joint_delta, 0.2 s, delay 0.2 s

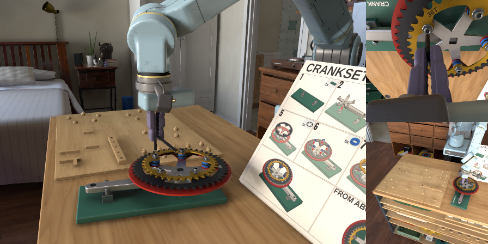R joints -31 56 -32 75 12 68 59, 666 154 957, 0 -1 -100, -99 -12 0, 4. Torso joints 581. Base. Camera 822 714 1156, -34 -89 -29, -93 35 1

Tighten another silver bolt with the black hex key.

R490514478499527503580496 B500500500
